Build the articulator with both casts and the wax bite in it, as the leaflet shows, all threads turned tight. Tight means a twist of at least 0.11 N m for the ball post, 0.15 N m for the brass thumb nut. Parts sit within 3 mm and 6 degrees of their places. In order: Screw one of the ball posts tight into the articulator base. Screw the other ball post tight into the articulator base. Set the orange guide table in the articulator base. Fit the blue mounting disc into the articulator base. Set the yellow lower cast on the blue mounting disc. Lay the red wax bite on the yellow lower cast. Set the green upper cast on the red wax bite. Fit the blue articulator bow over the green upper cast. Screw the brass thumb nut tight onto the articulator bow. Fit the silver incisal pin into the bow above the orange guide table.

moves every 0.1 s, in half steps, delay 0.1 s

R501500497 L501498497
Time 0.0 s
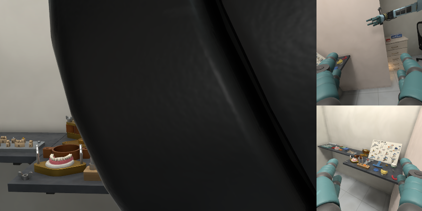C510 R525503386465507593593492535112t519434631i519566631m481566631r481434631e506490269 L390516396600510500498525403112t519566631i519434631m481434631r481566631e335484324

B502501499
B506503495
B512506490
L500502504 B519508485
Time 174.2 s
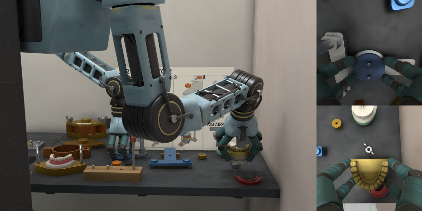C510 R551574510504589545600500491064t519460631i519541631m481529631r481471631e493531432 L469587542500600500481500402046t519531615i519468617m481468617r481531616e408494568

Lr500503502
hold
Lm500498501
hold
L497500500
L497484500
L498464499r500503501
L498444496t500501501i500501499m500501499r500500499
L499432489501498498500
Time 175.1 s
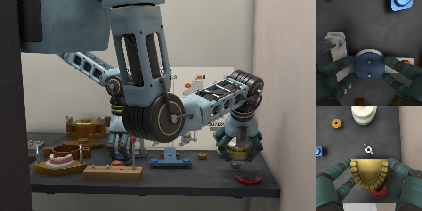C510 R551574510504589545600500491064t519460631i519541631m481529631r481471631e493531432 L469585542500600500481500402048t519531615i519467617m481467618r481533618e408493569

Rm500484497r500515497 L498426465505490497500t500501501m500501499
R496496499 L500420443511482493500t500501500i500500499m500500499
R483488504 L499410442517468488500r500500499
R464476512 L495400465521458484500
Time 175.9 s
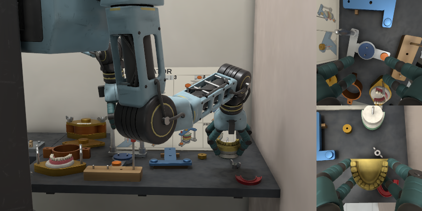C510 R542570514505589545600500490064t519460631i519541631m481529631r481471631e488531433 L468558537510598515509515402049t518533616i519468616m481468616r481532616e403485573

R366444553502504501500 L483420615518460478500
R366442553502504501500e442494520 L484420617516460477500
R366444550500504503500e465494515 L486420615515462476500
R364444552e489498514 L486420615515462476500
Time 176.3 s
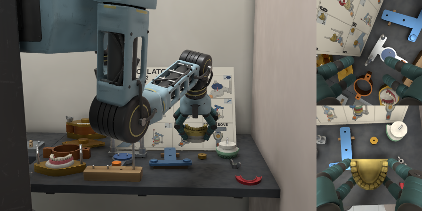C510 R517560524506589545599499487064t519460631i519541631m481529631r481471631e475531436 L466543559518594529537521409049t518533616i519467616m481468616r481532616e386475575

R364448552500504503500e506498518 L484422614513464475500
R365452555e516498528 L484422614514464473500
R365466560502504501500e531498541 L483422615513464472500
R368490563502506501500e545496550 L479424614513466472500
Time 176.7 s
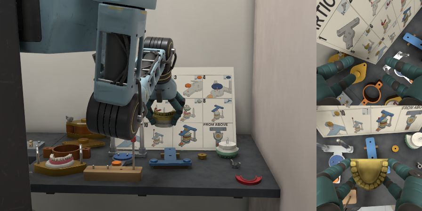C510 R498552532507589545599500485064t519460631i519541631m481529631r481471631e476530438 L464531576524589538555520419049t518533616i519467616m481468616r481532616e377471573

R380532554500506500500e537496543 L470432612512468473500
R396572541500506503500e523494529 L462442606510472475500
R419606519e505498504 L462456588508478478500
R439618502e497502487 L465468565506484484500
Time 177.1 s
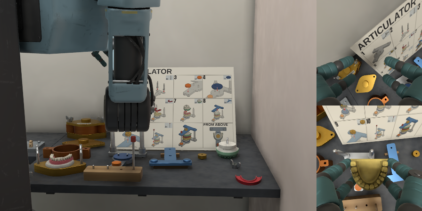C510 R477555542509589544598499481064t519460631i519541631m481529631r481471631e481530445 L459520595529583548572515432049t518533616i519467616m481468616r481532616e367467570

R462606490 L478482536
R479584488 L490490515504496495500
R492550491
R499526494500500500500
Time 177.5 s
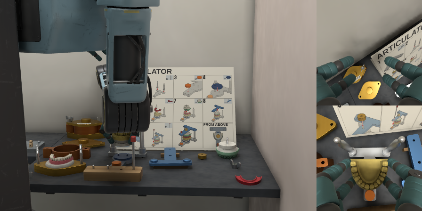C510 R469572542509589545598500481064t519460631i519541631m481529631r481471631e480530443 L455516604531580552577511437049t518533616i519467616m481468616r481532616e362466567

hold
hold
hold
hold
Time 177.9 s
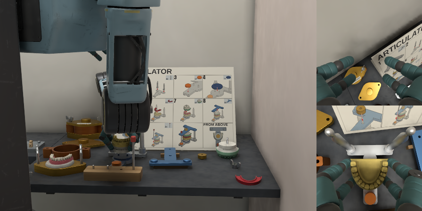C510 R469575542509589544598500481064t519460631i519541631m481529631r481471631e480530442 L455516604532579553577511437049t518533616i519467616m481468616r481532616e362466567

hold
R501498496
L502498494
R501498496
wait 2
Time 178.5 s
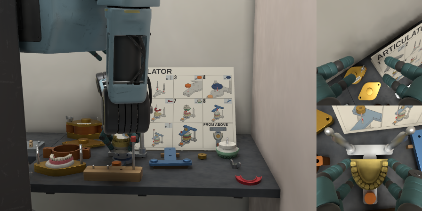C510 R469575542509589544598500481064t519460631i519541631m481529631r481471631e480530442 L455516604532579553577511437049t518533616i519467616m481468616r481532616e362466567

hold
R503500497
R503502497
R503506497498498499500
R503510497
R501510498
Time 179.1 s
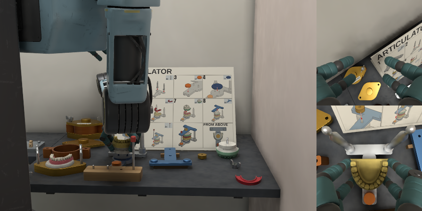C510 R469576542509589544598500481064t519460631i519541631m481529631r481471631e480530442 L455516604532579553577511437049t518533616i519467616m481468616r481532616e362466567

R500510497
R500508497
R500508497
R500508497
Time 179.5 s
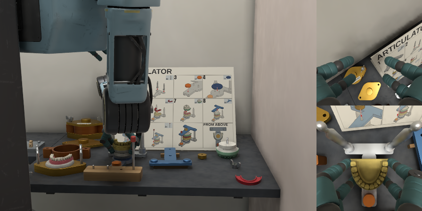C510 R469578542509590544598499482064t519460631i519541631m481529631r481471631e480530442 L455516604532579553577511437049t518533616i519467616m481468616r481532616e362466567

R500506497
R500504497
R501502496
hold
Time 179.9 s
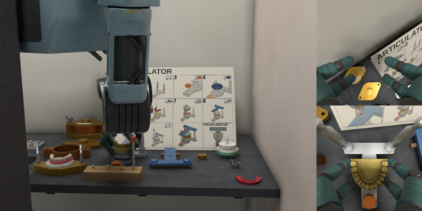C510 R469579542509589544598499482064t519460631i519541631m481529631r481471631e480530442 L455516604532579553577511437049t518533616i519467616m481468616r481532616e362466567

hold
Rt500506500i500489499m500492499r500508499
Rt500501500i500501500m500501500r500501500
Rt500498500i500502500m500502500r500498500
Rt500496500i500504500m500504500r500496500
R501500498t500490500i500510500m500516500r500484500
Rt500490500i500510500m500518499r500481499
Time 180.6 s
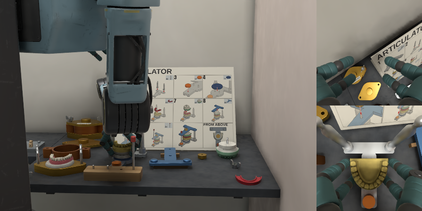C510 R469579542509590544598499482071t519457631i519543631m481532631r481468631e480530442 L455516604532579553577511437049t518533616i519467616m481468616r481532616e362466567

Rt500496500i500504500m500514500r500486500
Rt500502500i500498500m500506499r500494499
Rr500499500
hold
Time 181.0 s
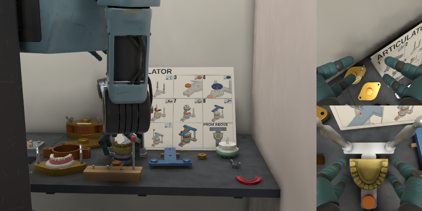C510 R469580542509590544598499482081t519451631i519549631m481547631r481453631e480530442 L455516604532579553577511437049t518533616i519467616m481468616r481532616e362466567

hold
hold
R500480497t500499500i500501500m500501500r500499500
R500462497
R500442497
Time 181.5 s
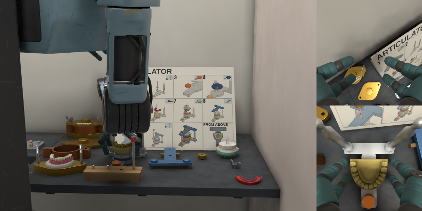C510 R469578542509589544598499482079t519452631i519547631m481547631r481452631e480530442 L455516604532579553577511437049t518533616i519467616m481468616r481532616e362466567

R500436497e502498507
R503430497e505498509
R512432492
R543452479493500502500
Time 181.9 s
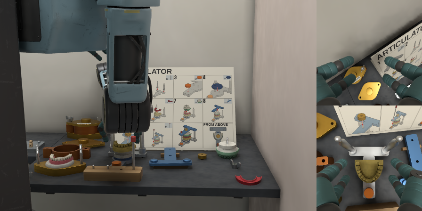C510 R470568542509589544598500482080t519452631i519548631m481548631r481452631e480530443 L455516604532579553577511437049t518533616i519467616m481468616r481532616e362466567

R577478463485500503500
R606500447479500503500
R620514438476500504500
R624520434475500505500e556500479
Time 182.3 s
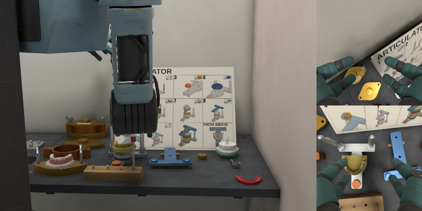C510 R482564536507593537598500482080t519452631i519548631m481548631r481452631e484530441 L455516604532579553577511437049t518533616i519467616m481468616r481532616e362466567

R626524432473502504500e559498481
R626524432473502504500e562496484
R626524432473502504500
R626522432473500504500
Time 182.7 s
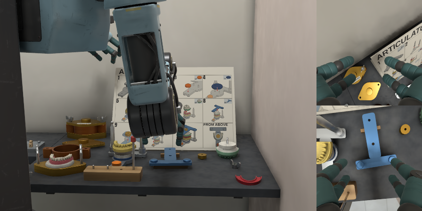C510 R502568525504597523598500481080t519452631i519548631m481548631r481452631e493530437 L455516604532579553577511437049t518533616i519467616m481468616r481532616e362466567

R627522431473500504500
R627524431473500504500
R625526429475500505500
R625526429476500504500
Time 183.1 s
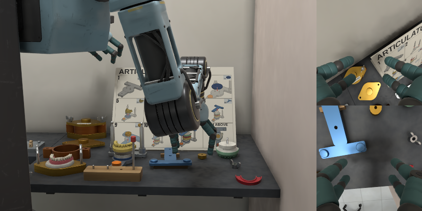C510 R523572513501600508598500481080t519452631i519548631m481548631r481452631e503529435 L455516604532579553577511437049t518533616i519467616m481468616r481532616e362466567

R626526428479500503500
R624528428483500502500
R614530433486500501500
R587534447
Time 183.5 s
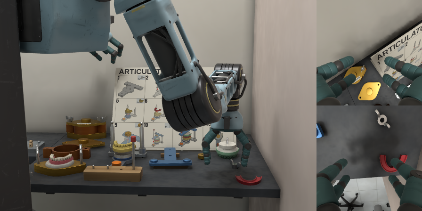C510 R544577502499600496598501481080t519452631i519548631m481548631r481452631e512526434 L455516604532579553577511437049t518533616i519467616m481468616r481532616e362466567

R555536465
R526526480
R509514492
hold
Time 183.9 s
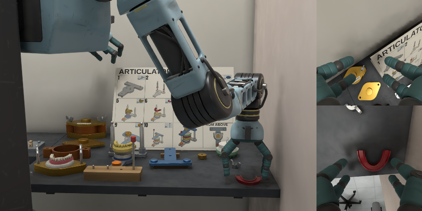C510 R553582496498600494598501481080t519452631i519548631m481548631r481452631e516524433 L455516604532579553577511437049t518533616i519467616m481468616r481532616e362466567

hold
hold
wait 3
R497500500
hold
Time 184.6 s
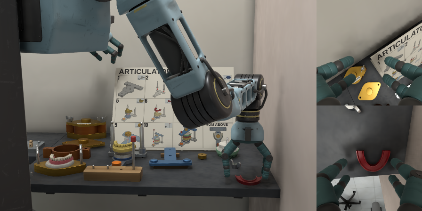C510 R553583496499600494598500481080t519452631i519548631m481548631r481452631e516524433 L455516604532579553577511437049t518533616i519467616m481468616r481532616e362466567

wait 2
R500498497
hold
R500500497
R504508495500502500500
R507516495
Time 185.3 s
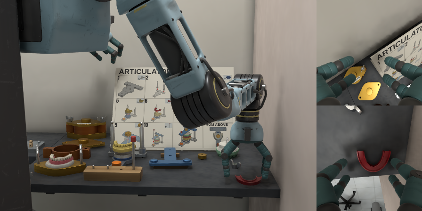C510 R553583496499600494598500481080t519452631i519548631m481548631r481452631e516524433 L455516604532579553577511437049t518533616i519467616m481468616r481532616e362466567

R508522494499502502500
R504522495
R501516496
hold
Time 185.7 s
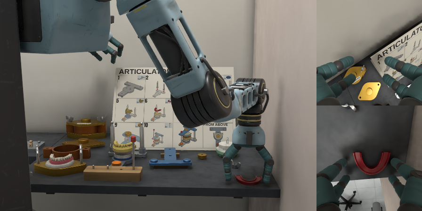C510 R554586496498600493598501480080t519452631i519548631m481548631r481452631e516524434 L455516604532579553577511437049t518533616i519467616m481468616r481532616e362466567

hold
hold
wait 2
Rt500506500i500495500m500493500r500506500
R500502497t500512500i500489500m500487500r500512500
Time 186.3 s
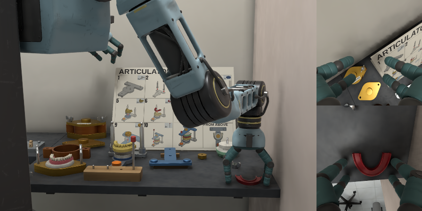C510 R554587496498600493598501480080t519452631i519548631m481548631r481452631e516524434 L455516604532579553577511437049t518533616i519467616m481468616r481532616e362466567

Rt500512500i500489500
Rt500510500i500488500m500495500r500511500
R498502499500500500500t500505500i500490500m500495500r500505500
Rt500501500i500499500m500498500r500501500
